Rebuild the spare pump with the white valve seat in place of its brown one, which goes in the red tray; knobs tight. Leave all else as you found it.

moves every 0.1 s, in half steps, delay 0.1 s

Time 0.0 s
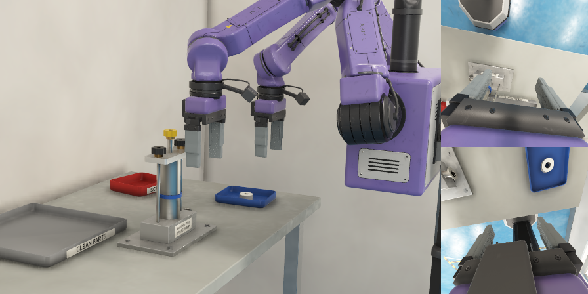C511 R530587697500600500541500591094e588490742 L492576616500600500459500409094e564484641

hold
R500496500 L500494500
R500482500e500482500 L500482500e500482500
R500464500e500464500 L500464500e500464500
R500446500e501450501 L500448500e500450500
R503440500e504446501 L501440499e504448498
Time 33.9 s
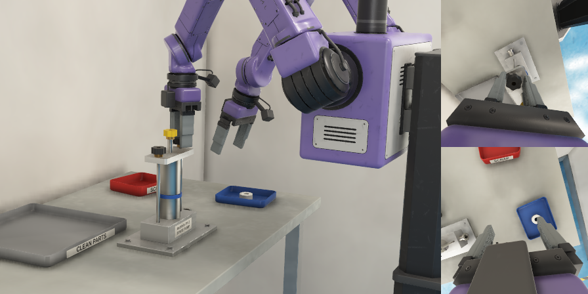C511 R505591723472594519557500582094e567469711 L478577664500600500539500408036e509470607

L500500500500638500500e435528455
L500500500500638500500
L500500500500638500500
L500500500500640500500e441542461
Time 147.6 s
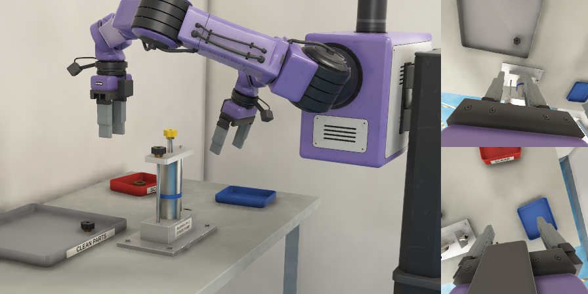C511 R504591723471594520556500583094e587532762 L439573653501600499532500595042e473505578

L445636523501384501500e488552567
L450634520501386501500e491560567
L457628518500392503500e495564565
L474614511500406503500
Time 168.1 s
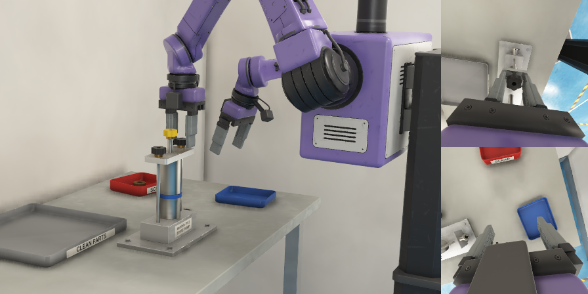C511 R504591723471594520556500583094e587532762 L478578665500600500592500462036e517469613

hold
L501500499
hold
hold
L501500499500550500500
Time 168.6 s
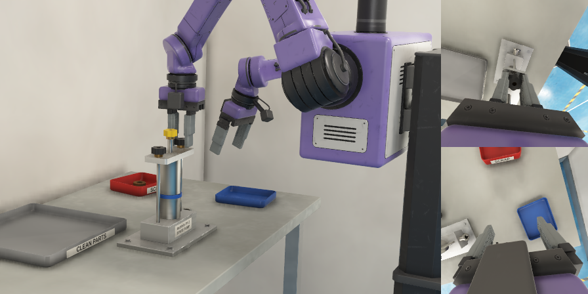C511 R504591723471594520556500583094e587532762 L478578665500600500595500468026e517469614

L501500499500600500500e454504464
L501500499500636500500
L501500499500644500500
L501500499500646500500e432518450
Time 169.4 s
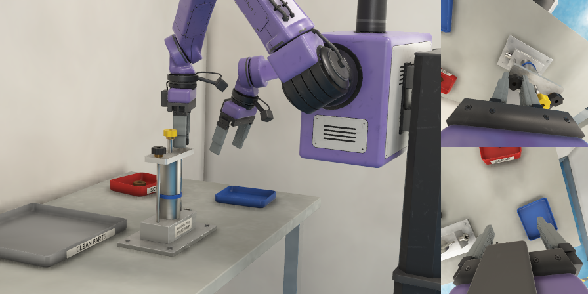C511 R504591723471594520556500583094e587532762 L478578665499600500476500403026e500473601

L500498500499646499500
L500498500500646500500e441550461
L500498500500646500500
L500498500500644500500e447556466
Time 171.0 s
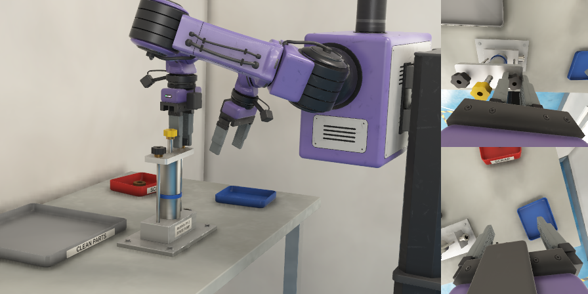C511 R504591723471594520556500583094e587532762 L478578665501600500563500577026e472508582

L501498499500646500500
L501498499501646501500
L501498499501638501500e493544499
L500498500501596501500
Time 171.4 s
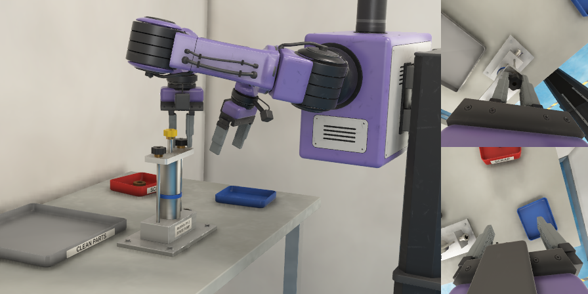C511 R504591723471594520556500583094e587532762 L478578665500600500600500499026e470516582

L500498500501548501510
hold
L501500499500502500500
hold
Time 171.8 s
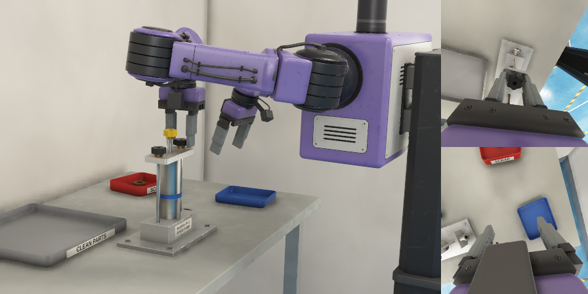C511 R504591723471594520556500583094e587532762 L478578665500600500595500468036e469520581

hold
hold
hold
L500500500500450500500
L500500500500400500500e504470501
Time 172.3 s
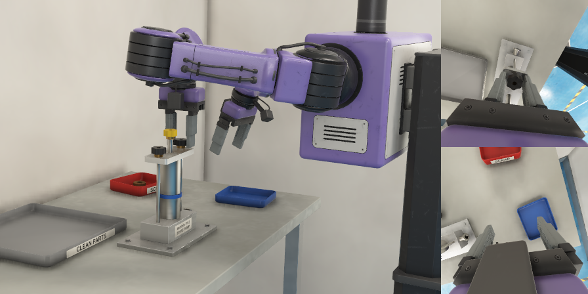C511 R504591723471594520556500583094e587532762 L478578665500600500595500468036e469520581

L500498500500364500500
L503498500500356500500e509458502
L503498500500356500500
L500500500500356500500
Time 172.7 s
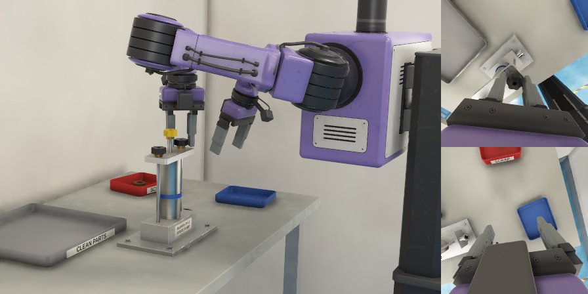C511 R504591723471594520556500583094e587532762 L478578665500600500597500525036e470514582

L500500500500354500500e513454506
L500500500500354500500
L500500500500354500500
L500498500500354500500e520450510
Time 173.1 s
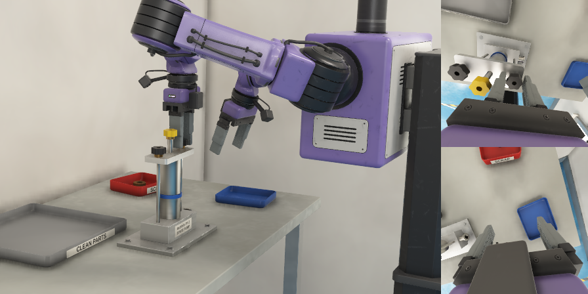C511 R504591723471594520556500583094e587532762 L478578665500600500530500595036e473506583

L500498500500354500500
L500498500500356500500e523452513
L500500500500356500500
L500500500500354500500e531450520
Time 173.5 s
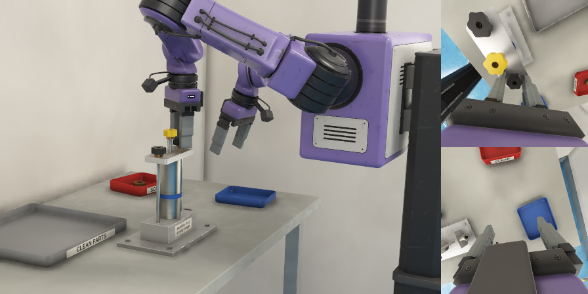C511 R504591723471594520556500583094e587532762 L478578665500600500444500583036e477496585

L500500500500354500500
L500500500500354500500e538448523
L501498499500354500500
L501498499500354500500e546450530
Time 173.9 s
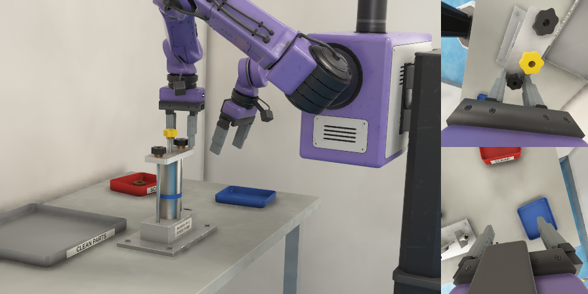C511 R504591723471594520556500583094e587532762 L478578665500600500400500508036e483487589

L500500500500356500500
L500500500500356500500
L499500499500356500500e559456539
L499498499500354500500
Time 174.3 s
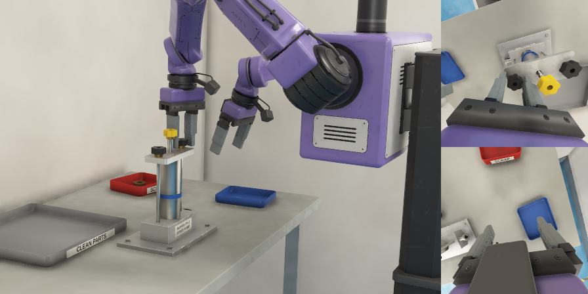C511 R504591723471594520556500583094e587532762 L478578665500600500431500427036e492478595

L500500500500354500500e559468542
L500500500500354500500
L500500500500356500500
L500498500500356500500e563480546
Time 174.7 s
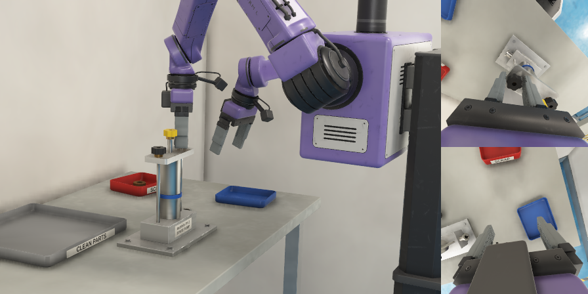C511 R504591723471594520556500583094e587532762 L478578665500600500504500400036e503472603

L500498500500356500500
L500500500500364503500
L499500499499404501500
L500500500500452500464
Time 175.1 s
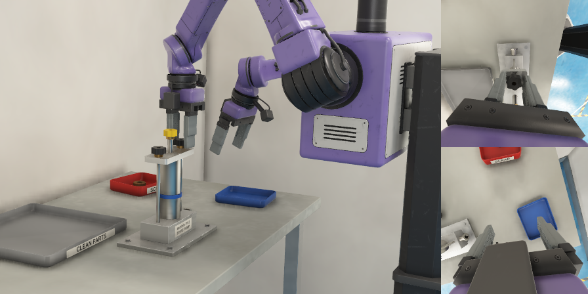C511 R504591723471594520556500583094e587531762 L478578665500600500586500449036e514469612

L500500500
hold
hold
hold
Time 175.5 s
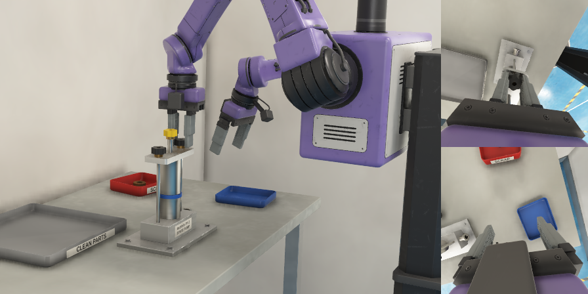C511 R504591723471594520556500583094e587531762 L478578665500600500595500468026e517469614

hold
L500500497500550500500e473502479
L500500497500600500500
L500500497500636500500
L500500497500644500500e434514451
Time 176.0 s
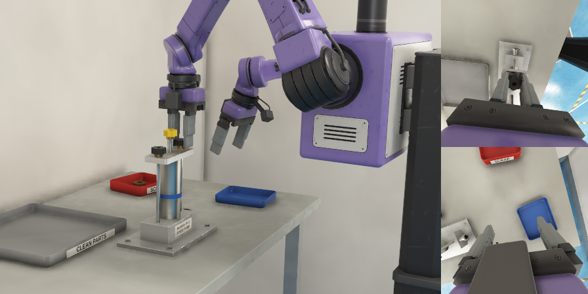C511 R504591723471594520556500583094e587532762 L478578665500600500584500445026e514469611

L500500497500646500500
L501500499500646500500
L500500500500646500500e434532451
L500500500499644499500
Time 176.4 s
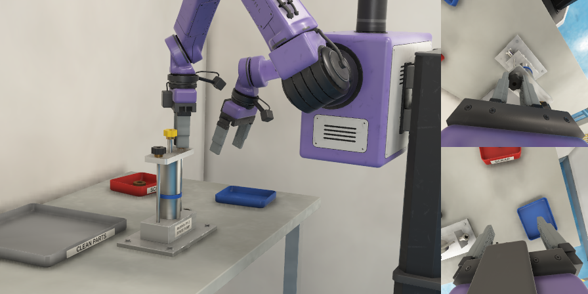C511 R504591723471594520556500583094e587532762 L478578665499600500510500400026e502471603

L500500500499644499500
L500500500499644499500e438546458
L500500500500646500500
L500500500500646500500
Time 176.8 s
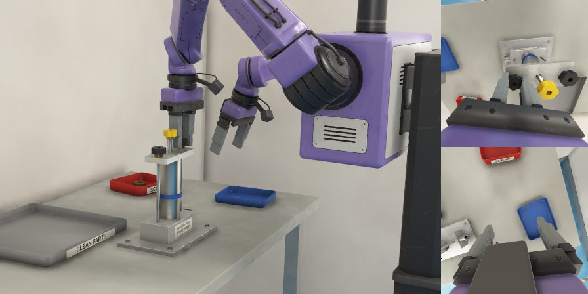C511 R504591723471594520556500583094e587532762 L478578664500600500437500423026e491478595

L500500500500646500500e450554469
L501500501500644500500
L501500501500644500500e458558475
L501500501500644500500
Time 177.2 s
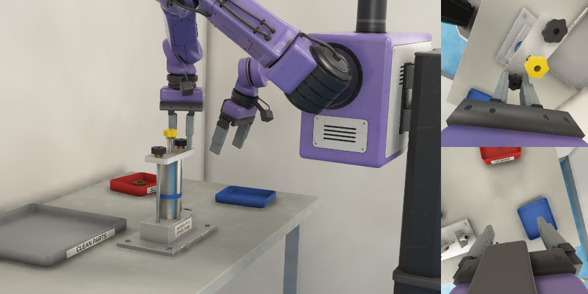C511 R504591723471594520556500583094e587532762 L478578664500600500401500513026e482487588

L501500501500646500500e466558481
L501500501500646500500
L501500501500646500500e474554487
L503500500500644500500
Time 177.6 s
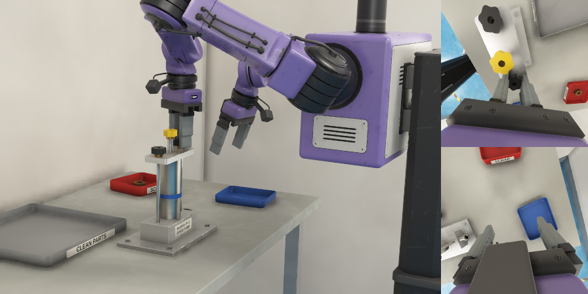C511 R504591723471594520556500583094e587532762 L478578664500600500448500585026e476497584

L503500500500644500500e480552490
L503500500499646501500
L503498500499646501500e483552492
L503498500500646500500
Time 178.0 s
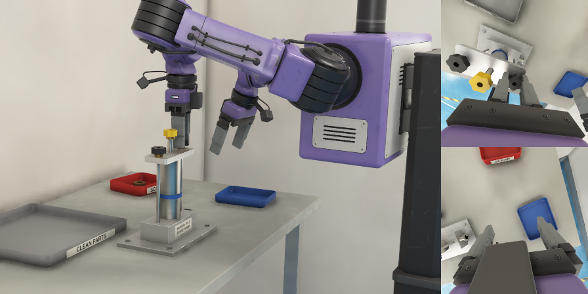C511 R504591723471594520556500583094e587532762 L478578665501600500523500597026e473506582

L501498499500646500500
L501498499500646500500e490546496
L501498499501646501500
L501498499501640501500
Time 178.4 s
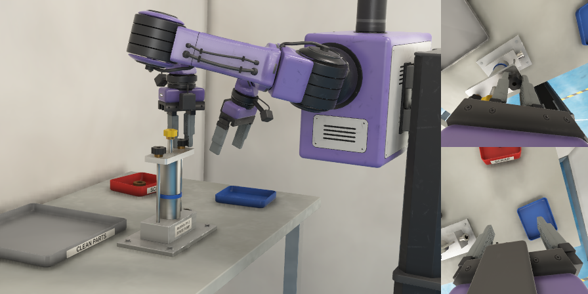C511 R504591723471594520556500583094e587532762 L478578665501600500595500532026e470515582

L501498499501620501500e494538497
L501498499501594501500
L500498497501578501500
L501498499500572500500e496560502
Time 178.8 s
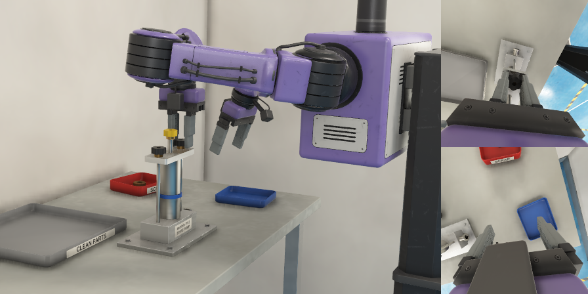C511 R504591723471594520556500583094e587531762 L478578665500600500591500459026e469521581

L501498499500568500500e500616508
L501498499500562500500e510648519
L499498499500546500500e514618518
hold
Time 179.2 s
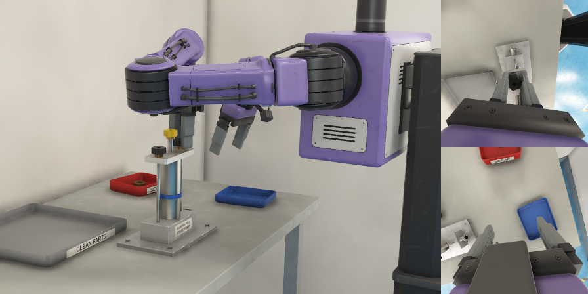C511 R504591723471594520556500583094e587532762 L478578665500600499571499430026e469537583

hold
hold
hold
L499498499500504500510
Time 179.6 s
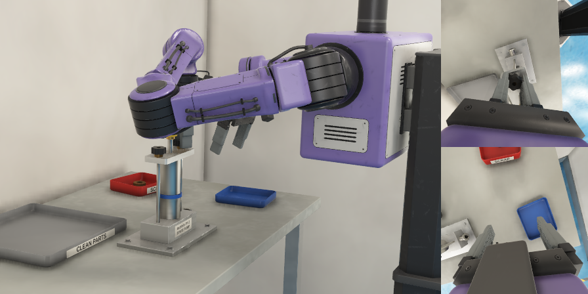C511 R505591723471594520556500583094e587532762 L478578665500600499560499420026e471545584

hold
hold
hold
hold
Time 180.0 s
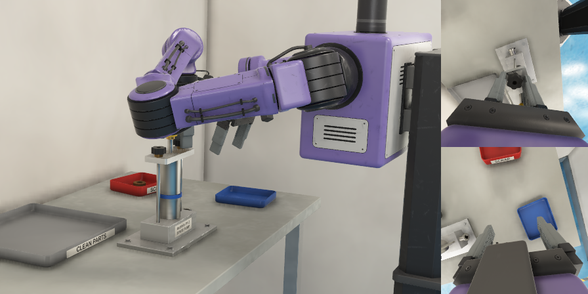C511 R504591723471594520556500583094e587532762 L478578664500600499559500419036e471545584

hold
L500472500
L501440499
L501408499e490434505
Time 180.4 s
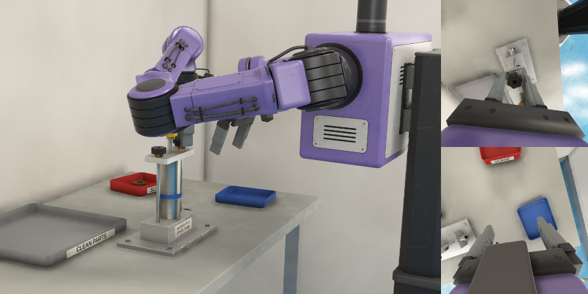C511 R504591723471594520556500583094e587532762 L478576665500600499559500419036e470544584

L502394491500494500500e491422498
L505398464500468500500e496416469
L508414429500438500500
L510442390500408500500
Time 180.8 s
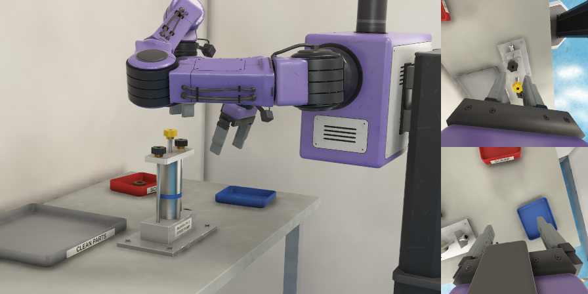C511 R504591723471594520556500583094e587532762 L478560663500600500564500423036e469531584

L511468368501390499540
L511482368501390499540
L511488386500402497540e540478383
L511492416499426499525e536486414
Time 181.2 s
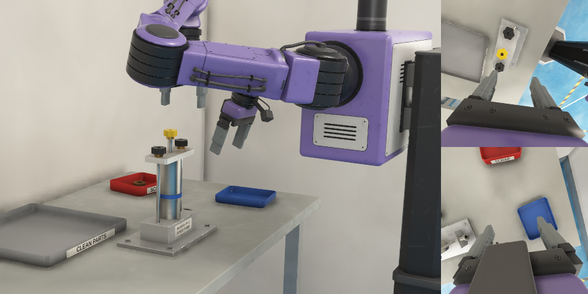C511 R504591723471594520556500583094e587531762 L480551639499600501598501480078e472519562

L508496443499448499500e528494442
L504498469499470499500
hold
hold
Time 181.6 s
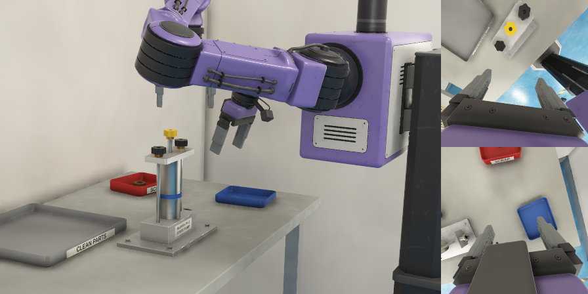C511 R504591723471594520556500583094e587532762 L481550630500600501599500510094e478518549

hold
hold
hold
hold
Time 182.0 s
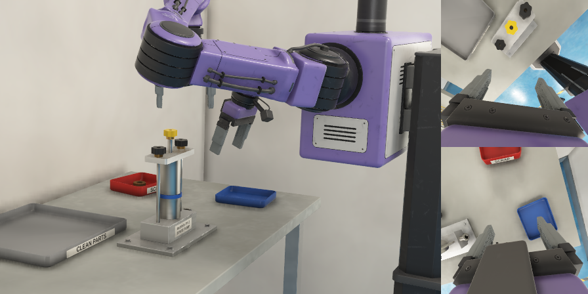C511 R504591723471594520556500583094e587532762 L481551630500600500599500511094e478518549

hold
hold
hold
hold
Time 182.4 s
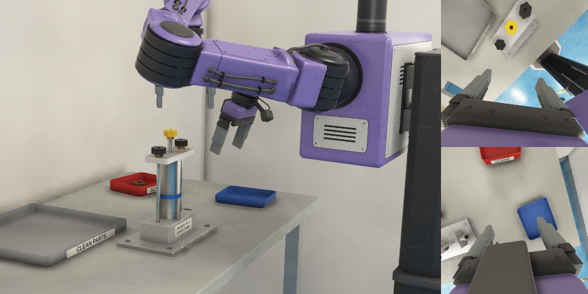C511 R504591723471594520556500583094e587532762 L481551630500600500599500511094e478518549

hold
hold
hold
hold
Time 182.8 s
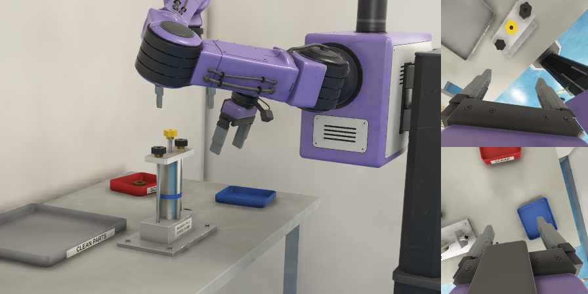C511 R504591723471594520556500583094e587532762 L481551630500600500599500511094e478518549

done
